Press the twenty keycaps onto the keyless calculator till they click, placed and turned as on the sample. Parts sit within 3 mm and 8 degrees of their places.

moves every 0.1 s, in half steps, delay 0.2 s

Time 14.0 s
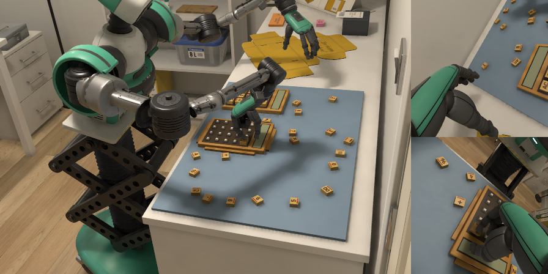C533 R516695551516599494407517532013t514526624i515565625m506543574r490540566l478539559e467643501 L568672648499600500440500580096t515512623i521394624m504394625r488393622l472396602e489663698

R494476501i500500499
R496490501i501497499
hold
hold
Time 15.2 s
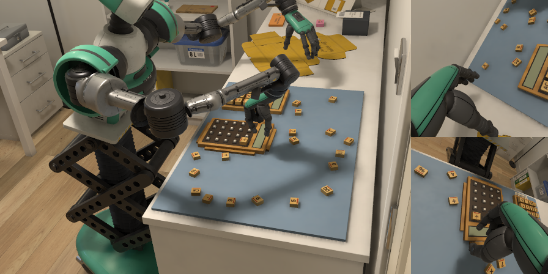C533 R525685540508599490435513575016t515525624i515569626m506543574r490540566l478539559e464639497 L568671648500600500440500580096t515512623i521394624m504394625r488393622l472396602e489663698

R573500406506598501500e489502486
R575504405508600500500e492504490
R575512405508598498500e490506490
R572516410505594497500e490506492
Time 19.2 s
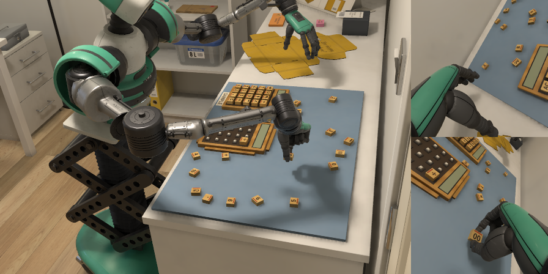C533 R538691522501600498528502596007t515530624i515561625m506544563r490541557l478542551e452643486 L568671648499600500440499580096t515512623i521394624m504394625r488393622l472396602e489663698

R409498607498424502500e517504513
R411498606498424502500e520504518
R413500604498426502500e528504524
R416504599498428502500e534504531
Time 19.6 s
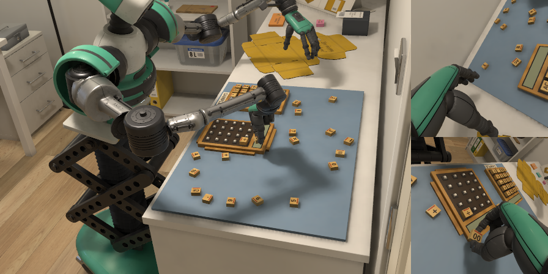C533 R519690543502600497475504597007t515530624i515561625m506545562r490543556l478542551e453643486 L568671648499600500440499580096t515512623i521394624m504394625r488393622l472396602e489663698

R420508592500432502500e535506535
R429508584500438500500e536506539
R437510574500444500500e536508541
R445512564498450500500e534508542
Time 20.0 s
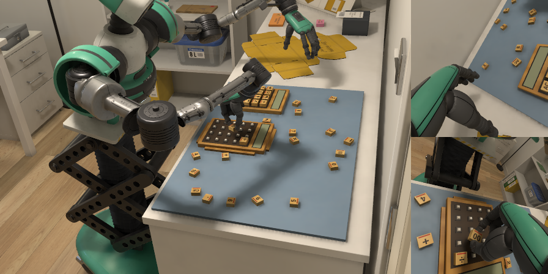C533 R502691563503600497431504572007t515530624i515561625m506545562r490543556l478542551e459644492 L568671648500600500440500580096t515512623i521394624m504394625r488393622l472396602e489663698

R456514551500456502500e527508537
R466514540500464502500
R478516528500472500500
R485516516500478500500
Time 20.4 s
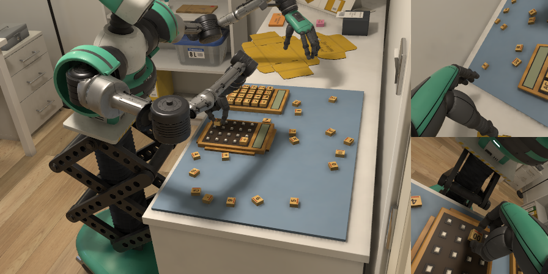C533 R492693575504600498410504544007t515530624i515561625m506545562r490543556l478542551e466645500 L568671648499600500440500580096t515512623i521394624m504394625r488393622l472396602e489663698

R493510506500488500500
hold
hold
hold
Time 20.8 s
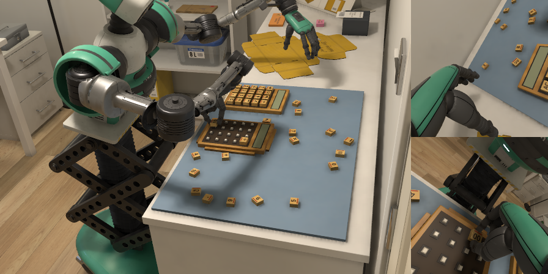C533 R489696578504600498405505532007t515530624i515561625m506545562r490543556l478542551e469647505 L568671648499600500440499580096t515512623i521394624m504394625r488393622l472396602e489663698

R500504500500500502500
R500508500501500504500t501510497i502490497
R498508500t500503499i500496499
Rt500499500i500501500
Rt500499500
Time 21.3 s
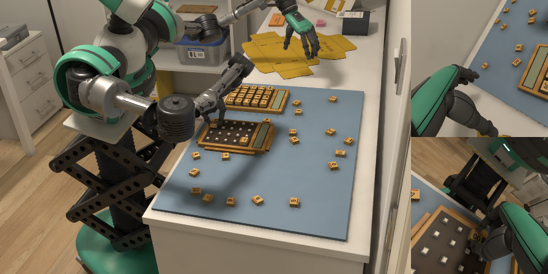C533 R489697578503600499405503532008t515530624i516561625m506545562r490543556l478542551e469647505 L568671648499600500440499580096t515512623i521394624m504394625r488393622l472396602e489663698

R500500500t500499500i500502500
Rt500498500i500502500
R500498500t500497500i500503500
R500488500500500498500m500500501
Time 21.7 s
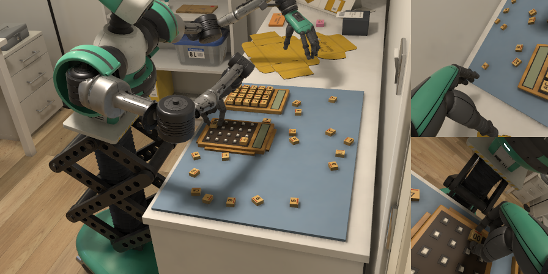C533 R489697578503600499405503532011t515528624i515563625m506545562r490543556l478542551e469648505 L568671648499600500440500580096t515512623i521394624m504394625r488393622l472396602e489663698

R500480500498500492500t500499500i500503500m500500502r500499502l500500503
R507478496497500486500m500498507r500498506l500499504
R517484494494500483500m500498508r500498504l501497506
R521492493495500485500m500499508r500498506l500498503
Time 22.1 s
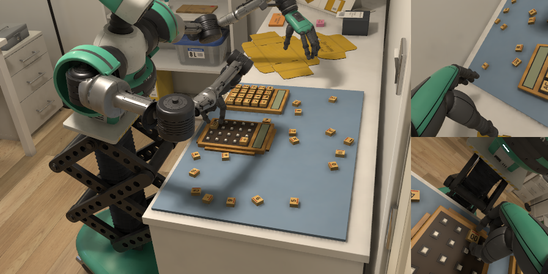C533 R489695578506600498405506532015t515526624i515567625m506545564r490543557l478542552e469647505 L568671648499600500440499580096t515512623i521394624m504394625r488393622l472396602e489663698

R519498494497500488500r500499505
R511502495498500492500m500501503r500499505l500500502
R503506497r500500502
R500514500r500500501e500498500
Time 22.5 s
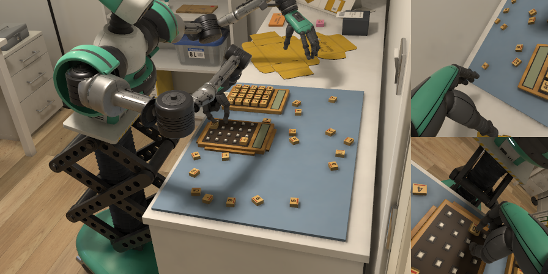C533 R494693577516599495407517532014t515526624i515568625m506543572r490540564l478540556e469644504 L568671648499600500440499580096t515512623i521394624m504394625r488393622l472396602e489663698

R500518500m500500501l501500501
R500522500
R502526500i499502501
R505526497i499504501l500499501
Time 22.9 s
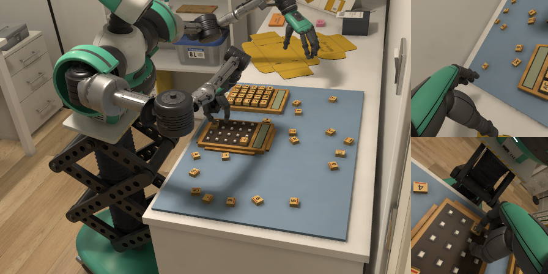C533 R494695577516599495407517532013t515526624i516565625m507543574r490540566l478540558e469643504 L568671648500600500440500580096t515512623i521394624m504394625r488393622l472396602e489663698

R507522496i498507502
R507506496i498508503
R507490496i498509503
R504478499i498509502
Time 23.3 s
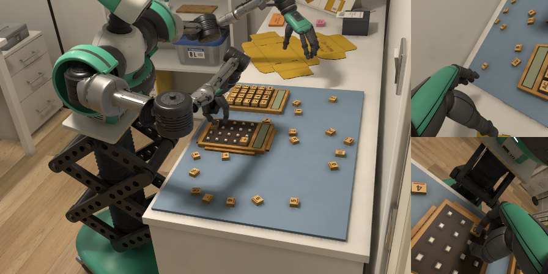C533 R493695577516599495407516532012t515526624i516563623m507543574r490540566l478539559e468644504 L567671648500600500440500580096t515512623i521394624m504394625r488393622l472396602e489663698

R496472501
R494478501i500499500
R496490501i501496499
hold
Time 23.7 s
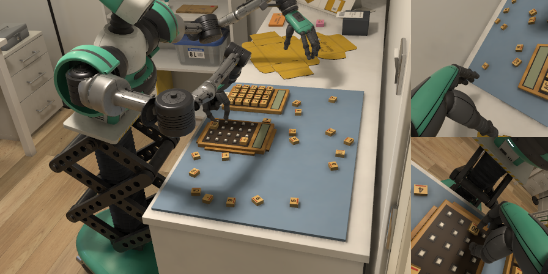C533 R494691577517598495407517532017t515526624i514572626m507543574r490540566l478539559e469643504 L568671648499600500440500580096t515512623i521394624m504394625r488393622l472396602e489663698

hold
R507490494502512500500t500499501i500501500
R516480488504528501500i500501500
R530476477504542501500e484488475
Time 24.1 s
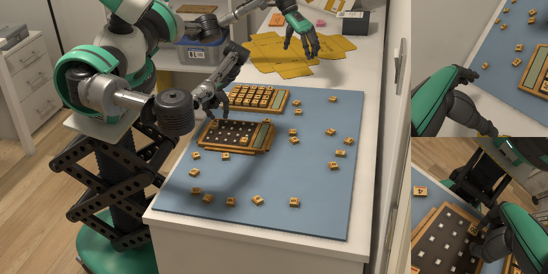C533 R494690577517598495407518532015t515526624i515568625m507543574r490540566l478539559e469642504 L568671648499600500440499580096t515512623i521394624m504394625r488393622l472396602e489663698

R544480468504550501500e479488470
R558484458508560500500e474494465
R569486450508568498500e469500462
R579488441508576498500e469500464
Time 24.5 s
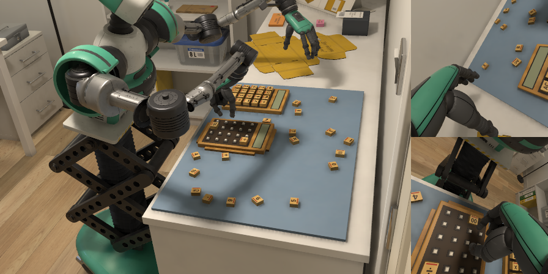C533 R501686572514599493422515560016t515525625i515569625m507543574r490540566l478539559e465640499 L568671648500600500440500580096t515512623i521394624m504394625r488393622l472396602e489663698

R588490435509582496500e467498464
R595494429509586494500e468498468
R598498427508590492500e471498474
R602502426506594490500e477496479
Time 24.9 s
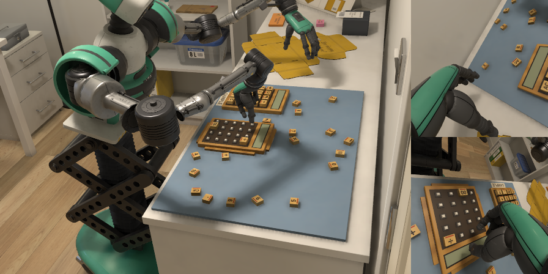C533 R518684559511599492467511594016t515525625i515569625m507543574r490540566l478539559e459640492 L568671648499600500440500580096t515512623i521394624m504394625r488393622l472396602e489663698

R604504423504594489500e484494485
R604508425503594487500e494492493
R603510428501592487500e500488502
R594514434499586488500e513488511
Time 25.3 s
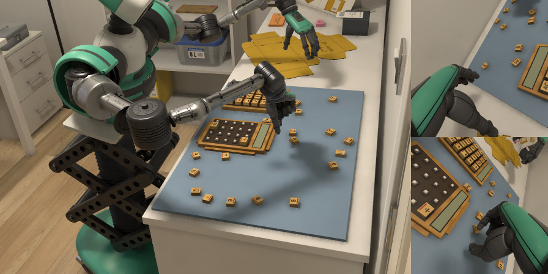C533 R539685543510599488533508594016t515525625i515569625m507543574r490540566l478539559e455639488 L568671648499600500440499580096t515512623i521394624m504394625r488393622l472396602e489663698

R587516439497582488500e523488521
R580522447496576491500e527492529
R572524455496568491500e533494536
R558530464494558493500e533500538
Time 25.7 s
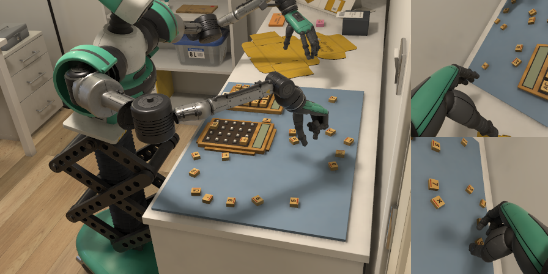C533 R559688529508598482582504557016t515525625i515569625m507543574r490540566l478539559e457637490 L568671648500600500440499580096t515512623i521394624m504394625r488393622l472396602e489663698

R543530472494548493500e533504536
R529532481495538495500
R518530490495528497500
R507522496498516498500
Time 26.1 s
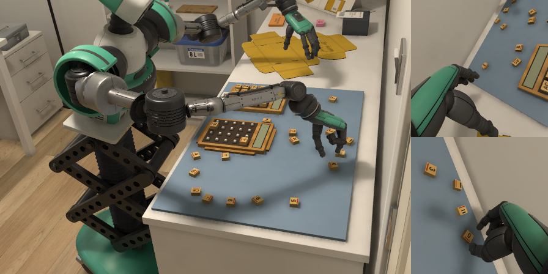C533 R570694521504597477598501520016t515525625i515569625m507543574r490540566l478539559e464637497 L568671648499600500440499580096t515512623i521394624m504394625r488393622l472396602e489663698

hold
hold
hold
hold
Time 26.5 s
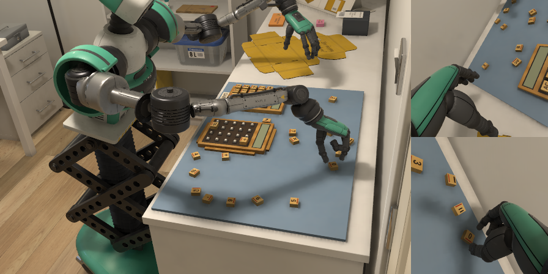C533 R571698520502597476600500510016t515525625i515569625m507543574r490540566l478539559e466639501 L568671648499600500440499580096t515512623i521394624m504394625r488393622l472396602e489663698

hold
R500512502498500498500
R498524502
R498528502
R498520500t500505500i500497500
R500512500t500507500i500495500
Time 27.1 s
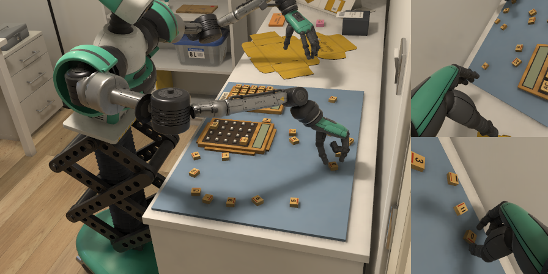C533 R571700520503597475600500510016t515525625i515569625m507543574r490540566l478539559e467640501 L568671648499600500440499580096t515512623i521394624m504394625r488393622l472396602e489663698

R500504500
Rt500506500i500495500
Rt500506499i500495500
Rt500504499i500496499
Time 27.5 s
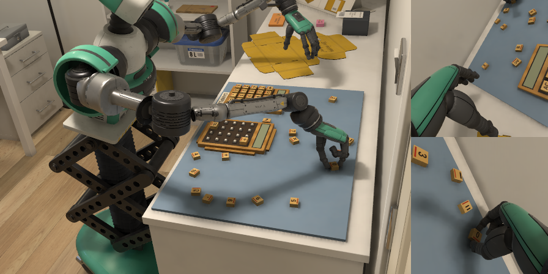C533 R571703520503597475600500510009t515530625i515565625m507543574r490540566l478539559e467641501 L568671648499600500440499580096t515512623i521394624m504394625r488393622l472396602e489663698

Rt501509497i501491497m500500498r500500498l501501498
Rt502514495i503486495m500500497r500500497
Rt502515495m500500497l501501497
Rt501515495i502486496m500500497r500500497
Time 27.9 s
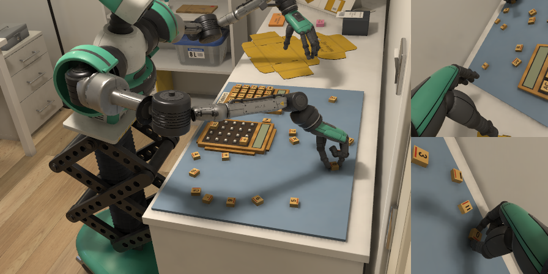C533 R571703520503597475600500510007t515532625i515564626m507543574r490540566l479539559e467641501 L568671648499600500440499580096t515512623i521394624m504394625r488393622l472396602e489663698

R498496500m500500497r500500497l500500498
R491484506500502500500m500500497l500500498
R483470514500504500500t502514496m500500497r500500497l500500498
R471464525500506500500
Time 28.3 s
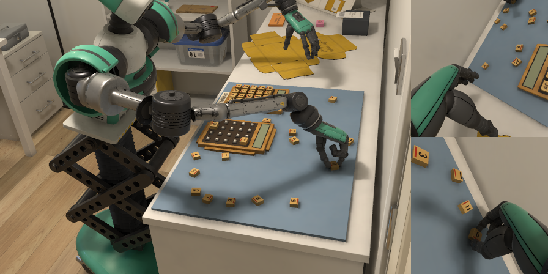C533 R571703520503597475600500510006t515533624i515564625m507544570r490540562l479540556e467641501 L568671648499600500440499580096t515512623i521394624m504394625r488393622l472396602e489663698

R457466536500508502500m500500497r500501497l500501498e486468483
R442470550500510502500
R429474559500512502500m500500497r500501498l500501498
R419478569500512502500
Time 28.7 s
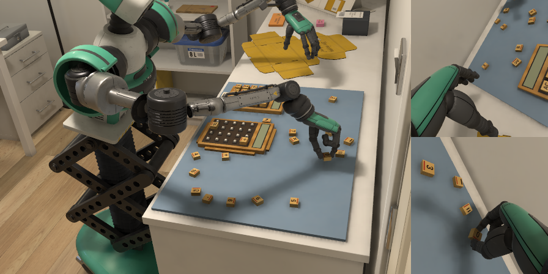C533 R565696525502597475600500506006t515533624i515564625m507544567r490540559l479540554e464637498 L568671648499600500440499580096t515512623i521394624m504394625r488393622l472396602e489663698

R413480577498512502500e492480494
R404486583499514504500m500501499r499501499l500501499e500480502
R399490586501516504500e506482509
R393494590501516504500e515490519
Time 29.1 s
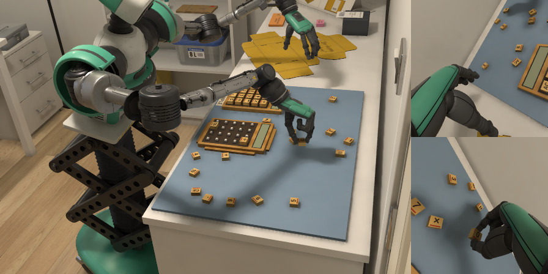C533 R549692539500597475600500498006t515533624i515564625m507544564r490541557l478541552e461632495 L568671648499600500440499580096t515512623i521394624m504394625r488393622l472396602e489663698

R394494592501516504500r500502499e521490528
R394500592501514504500e530496540
R397502589501514504500e533498548
R404506583501514504500e535500556
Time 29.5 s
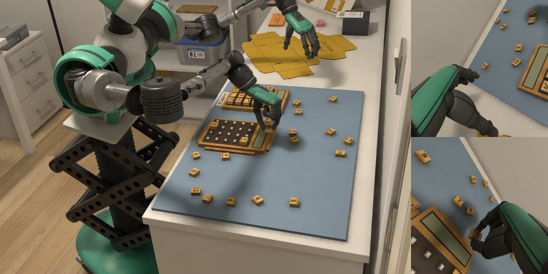C533 R527690557496597475599501486006t515533624i515564625m507545563r490542556l478542551e464629497 L568671648499600500440499580096t515512623i521394624m504394625r488393622l472396602e489663698

R411508578501514504500
R419512569499512504500
R430514561499510504500e530502561
R444516550500510502500e523482556
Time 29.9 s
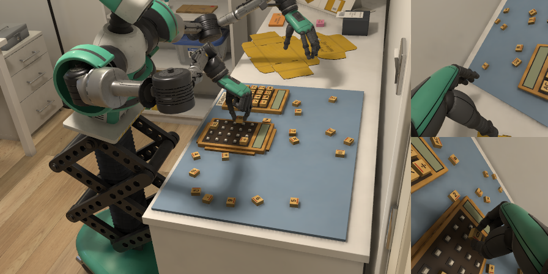C533 R507691574492597477597502477006t515533624i515564625m507545563r490543556l478542551e470629508 L568671648500600500440500580096t515512623i521394624m504394625r488393622l472396602e489663698

R455516539500508502500e516472552
R471516525500506502500e510482535
R483514514500504502500e505490523
R491510506e503496512
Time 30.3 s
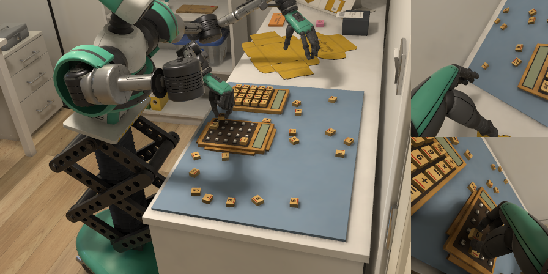C533 R495694585489597477595503470006t515533624i515564625m507545563r490543556l478542551e475627520 L568672648499600500440499580096t515512623i521394624m504394625r488393622l472396602e489663698

Re500498502
R500500500
hold
hold
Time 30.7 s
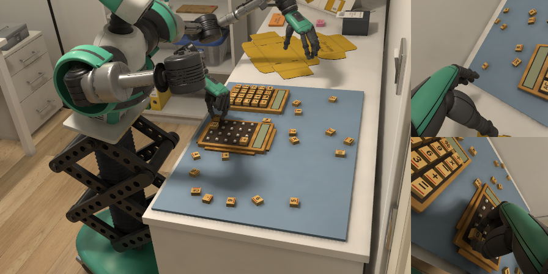C533 R492696587488597477595504468006t515533624i515564625m507545563r490543556l478542551e476626523 L568671648499600500440499580096t515512623i521394624m504394625r488393622l472396602e489663698

R500502498500502498500
R498506498497502497500t501511497i502489497
R498506500t500504499i500496499
R498504500500500498500t500499500i500501500
R500502500t500499500i500501500
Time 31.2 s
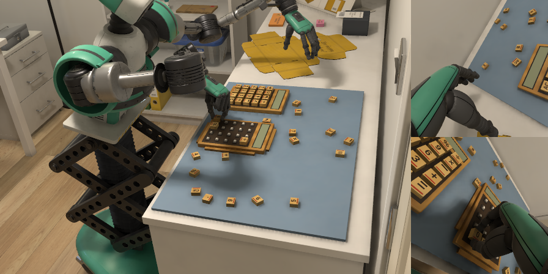C533 R492697586489597476594503467006t515533624i515564625m507545563r490543556l478542551e476626524 L568671648499600500440499580096t515512623i521394624m504394625r488393622l472396602e489663698

Rt500498500i500502500
R500500500t500498500i500502500
R500498500t500496500i500504500
R500490498507500503500i500502500m500500501
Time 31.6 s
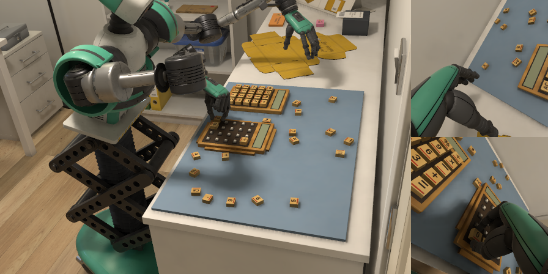C533 R492697587490597476594502467009t515531625i515566626m507545563r490543556l478542551e476626524 L568671648499600500440499580096t515512623i521394624m504394625r488393622l472396602e489663698

R501478496515502503500t500497500m500499503r500498502l500499502
R493476497526502504500i500499500m500500506r500499504l500499503
R482482500534504507500m499500506r500498507l501498506
R478490501534504507500m499500503l500499503
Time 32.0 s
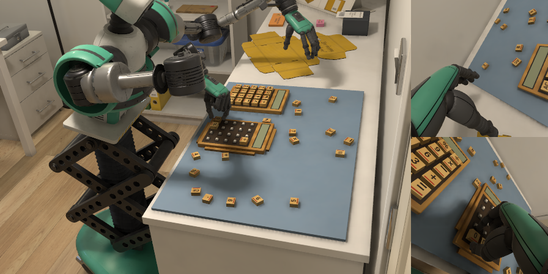C533 R493695586489598481594505467014t514527625i515569626m507544564r490543556l478542551e475626521 L568671648499600500440500580096t515512623i521394624m504394625r488393622l472396602e489663698

R480498501528502506500m500500502r500500504l501498504e479514453
R488504501m500500502r500500502l501499503
R496506501504500501500r500500502
R498512502m500500502l500500502
